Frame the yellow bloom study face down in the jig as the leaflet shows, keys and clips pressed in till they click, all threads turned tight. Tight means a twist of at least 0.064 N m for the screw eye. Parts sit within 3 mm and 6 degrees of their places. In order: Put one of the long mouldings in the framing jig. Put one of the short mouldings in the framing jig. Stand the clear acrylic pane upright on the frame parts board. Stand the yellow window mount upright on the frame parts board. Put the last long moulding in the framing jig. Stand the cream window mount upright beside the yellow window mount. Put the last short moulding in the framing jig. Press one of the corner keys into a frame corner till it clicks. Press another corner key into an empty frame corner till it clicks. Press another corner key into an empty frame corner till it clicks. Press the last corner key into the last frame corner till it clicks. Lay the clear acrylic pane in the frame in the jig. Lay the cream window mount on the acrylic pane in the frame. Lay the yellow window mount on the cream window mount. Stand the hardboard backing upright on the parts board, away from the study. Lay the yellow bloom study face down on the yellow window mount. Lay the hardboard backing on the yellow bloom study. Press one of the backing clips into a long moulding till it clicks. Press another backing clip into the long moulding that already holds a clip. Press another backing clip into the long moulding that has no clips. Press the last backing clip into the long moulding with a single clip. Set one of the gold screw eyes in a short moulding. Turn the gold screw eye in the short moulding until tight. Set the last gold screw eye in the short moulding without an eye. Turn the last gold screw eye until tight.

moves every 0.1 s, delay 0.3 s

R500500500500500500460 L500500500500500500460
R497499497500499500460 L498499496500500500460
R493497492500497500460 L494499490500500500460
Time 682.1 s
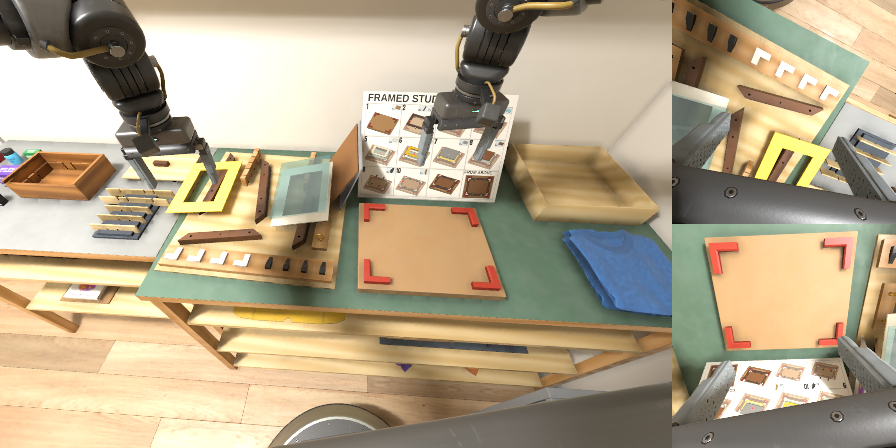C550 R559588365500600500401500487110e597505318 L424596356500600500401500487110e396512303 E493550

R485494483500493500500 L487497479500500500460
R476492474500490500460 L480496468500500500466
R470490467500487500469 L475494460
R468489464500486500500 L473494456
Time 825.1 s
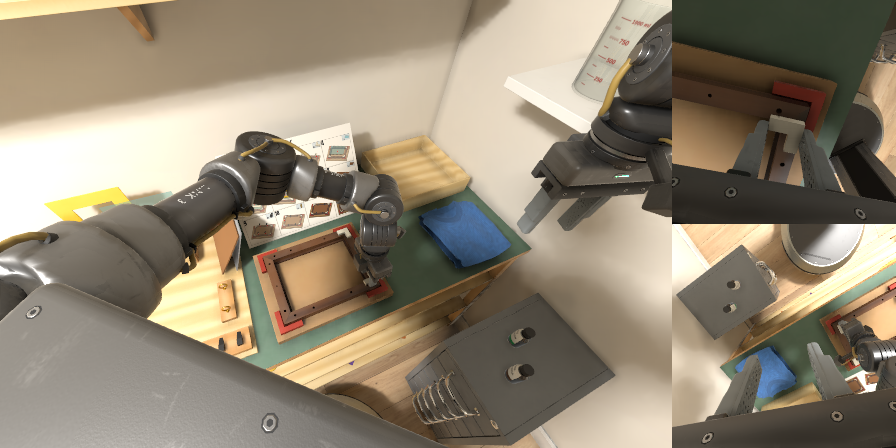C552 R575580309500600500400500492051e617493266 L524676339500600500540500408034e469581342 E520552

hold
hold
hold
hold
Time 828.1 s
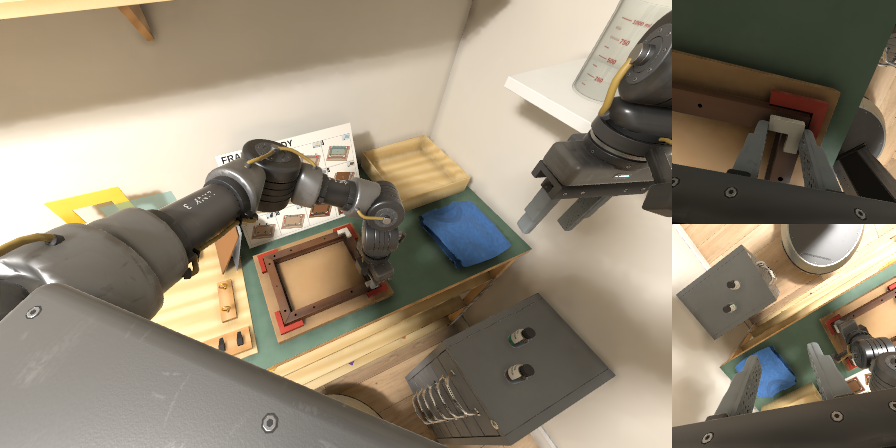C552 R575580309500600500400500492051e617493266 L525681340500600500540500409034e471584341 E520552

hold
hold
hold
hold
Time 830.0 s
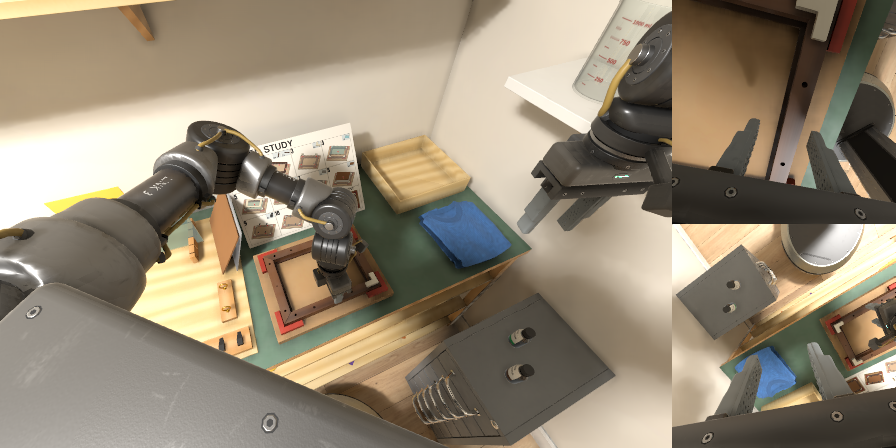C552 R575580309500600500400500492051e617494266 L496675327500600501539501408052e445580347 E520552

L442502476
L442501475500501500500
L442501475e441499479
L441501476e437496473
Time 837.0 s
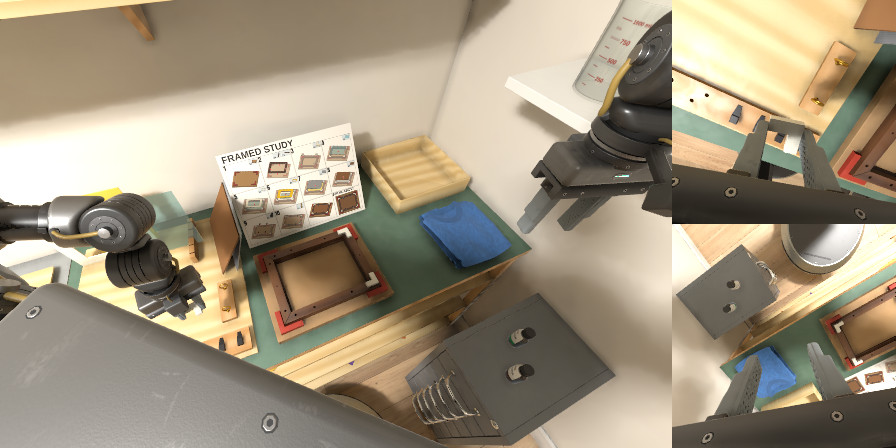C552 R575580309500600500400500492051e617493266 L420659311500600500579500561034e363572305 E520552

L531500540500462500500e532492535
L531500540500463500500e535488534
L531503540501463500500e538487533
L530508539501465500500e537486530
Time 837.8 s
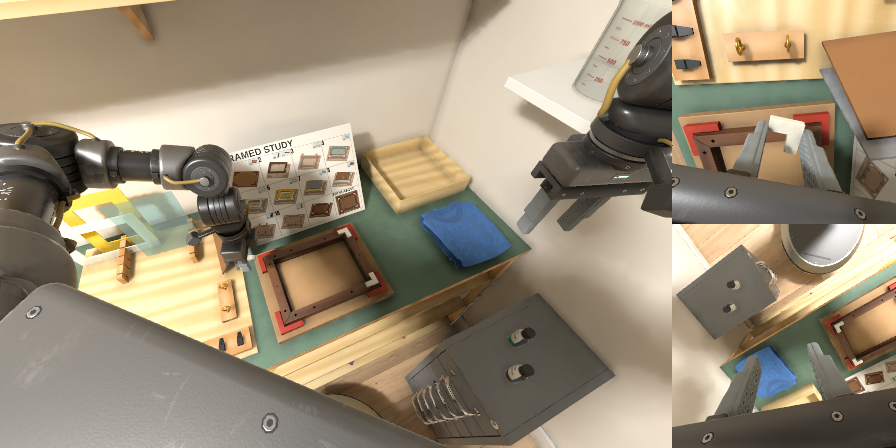C552 R575580309500600500400500492051e617493266 L445661344499600500486500599034e390569335 E520552

L506526508501495500500e511521499
L502511502
hold
hold
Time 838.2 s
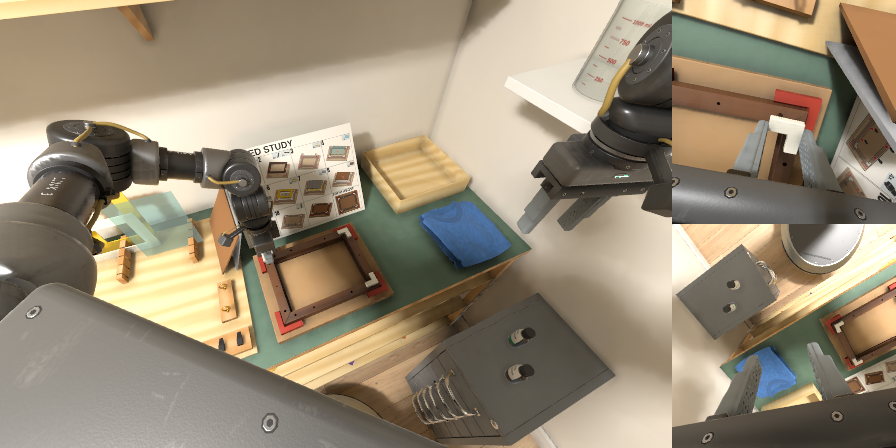C552 R575580309500600500400500492051e617493266 L453674355499600499461500592034e403575340 E520552

hold
hold
hold
L499502499
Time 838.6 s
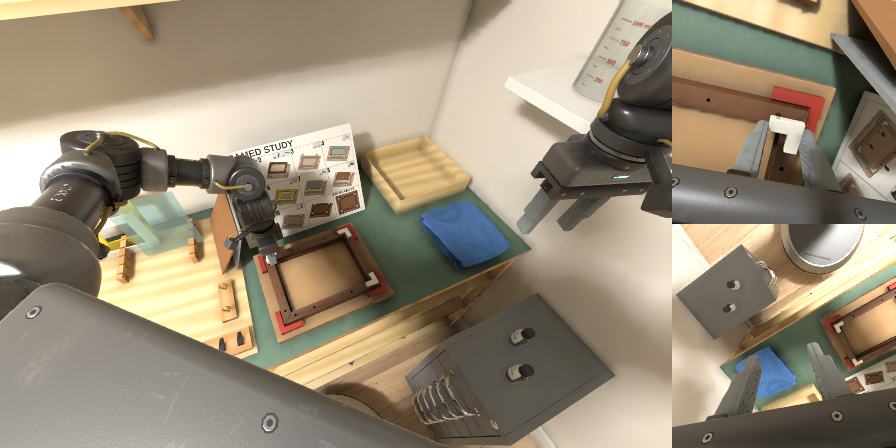C552 R575580310500600500400500492051e617494266 L454677356499600500460500592034e404578340 E520552

L498504499500501499500
L498505500
L499505500
L500504500
L499504499
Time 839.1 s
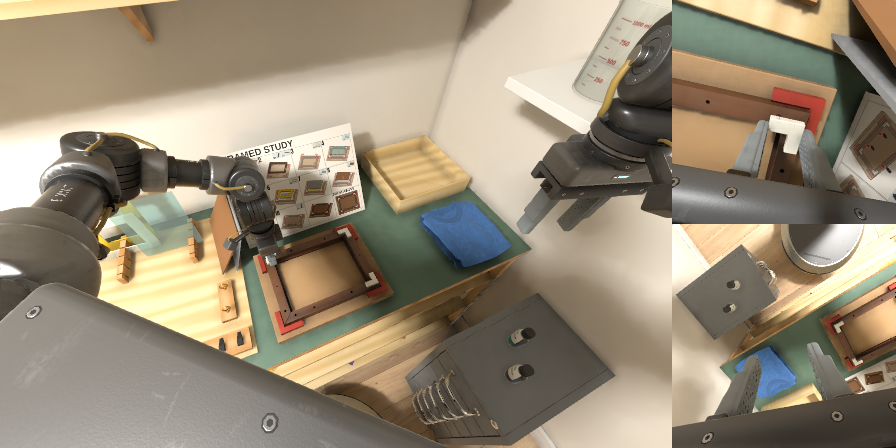C552 R575580309500600500400500492051e617494266 L453678356500600500461500592034e403578339 E520552

L500504499
L500505500
L500506500
L500507499500499500500
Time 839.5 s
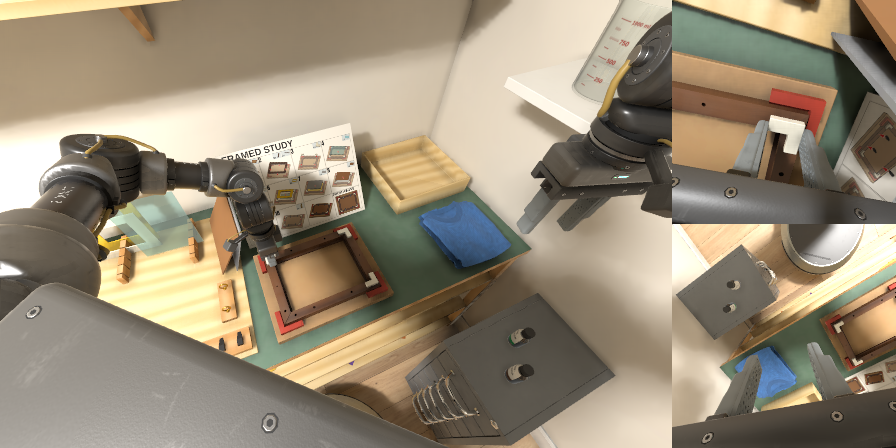C552 R575580310500600500400500492051e617494266 L453679356500600500461500592034e403579339 E520552

L500508499500498500500
L500510499
L500511499
L499512499
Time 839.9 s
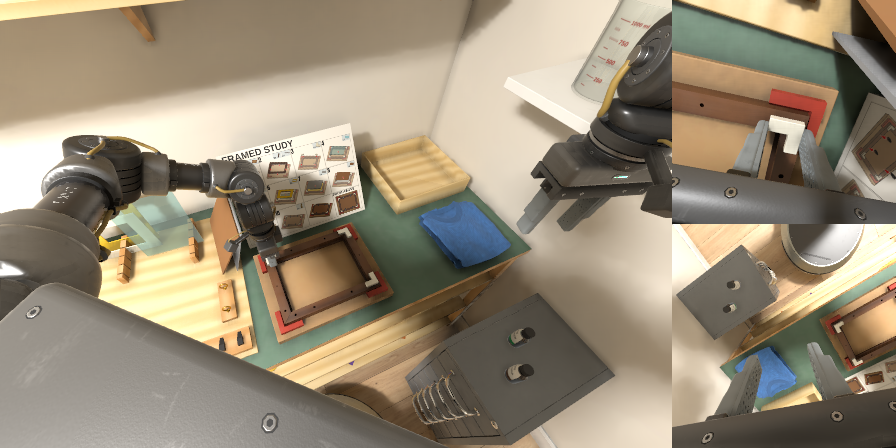C552 R575580310500600500400500492051e617494266 L453680356500600500460500592034e404580339 E520552

L500501501500500500500
L500501500
hold
hold
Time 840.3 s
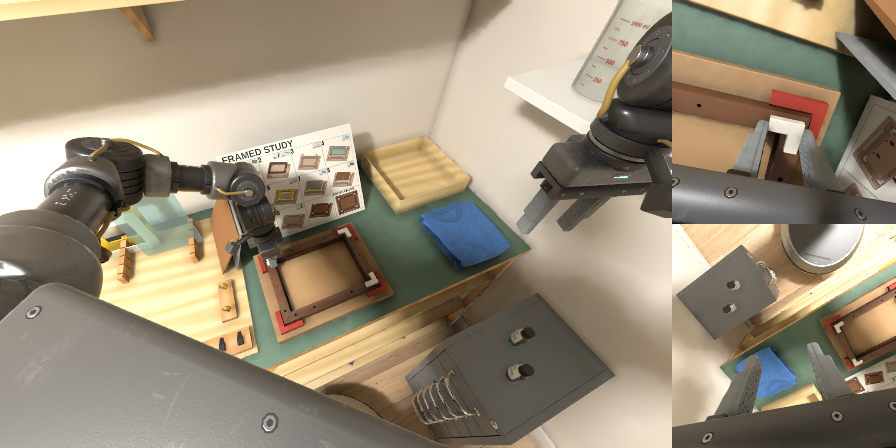C552 R575580310500600500400500492051e617494266 L453681356500600500459500591034e404580339 E520552

hold
hold
L499501500499500500510
L499501499499500500508
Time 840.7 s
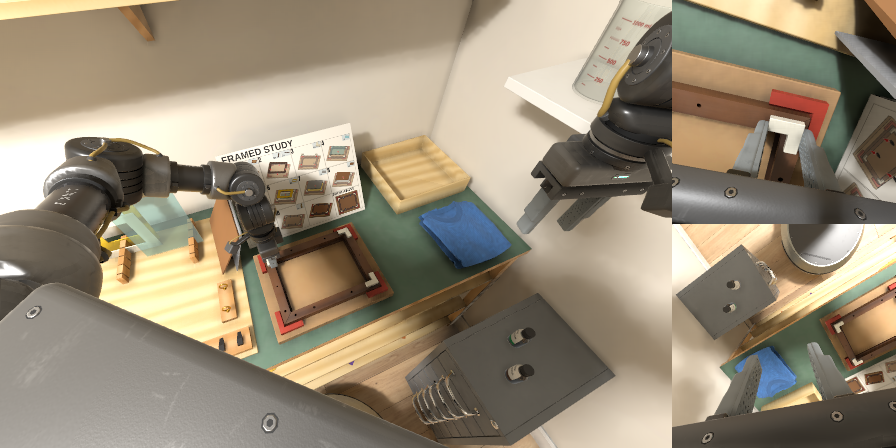C552 R575580309500600500400500492051e617494266 L453681356500600500460500592034e404580339 E520552

hold
hold
hold
L500500500
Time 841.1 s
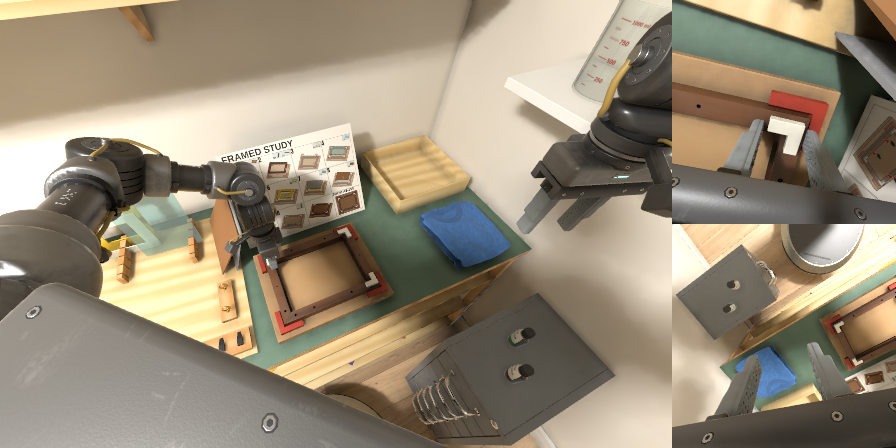C552 R575580309500600500400500492051e617493266 L453681356500600500460500592044e404580339 E520552

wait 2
L500495500
L500490499
L500482495
L499479487
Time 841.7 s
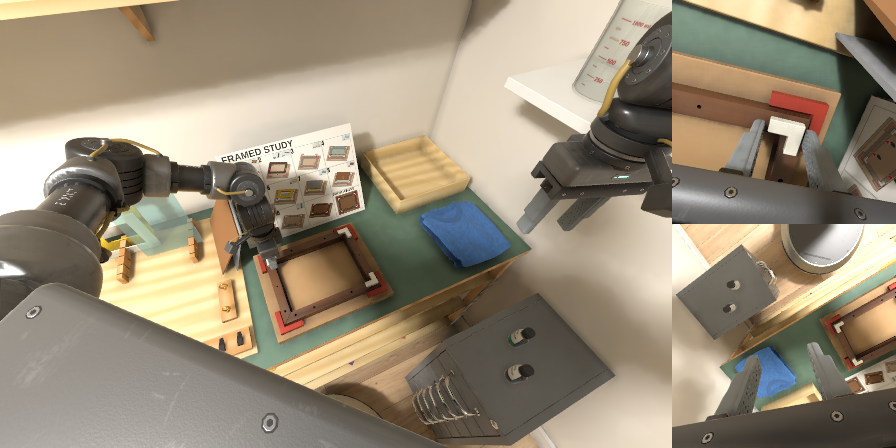C552 R575580309500600500400500492051e617493266 L453681356500600500460500592042e404580339 E520552

L494480474501500501500
L487486461501500502510
L475493454
L463499454
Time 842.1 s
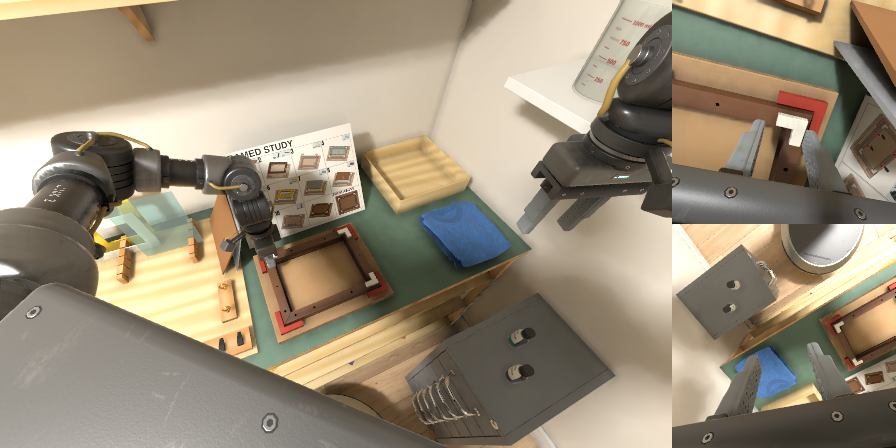C552 R575580309500600500400500492051e617493266 L453674352500600500460500591042e401577339 E520552

L453502455e454494470
L449503457499501499500e451490464
L448503460e451486460
L446504460
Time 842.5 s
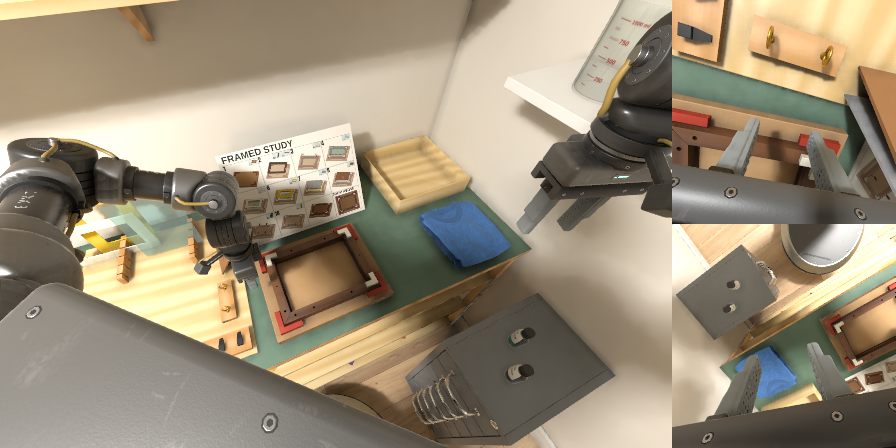C552 R575580309500600500400500492051e617494266 L441672334498600501460498592052e390576333 E520552

L447504461
L447504460499501500500
L446504461
L446504461500501499500
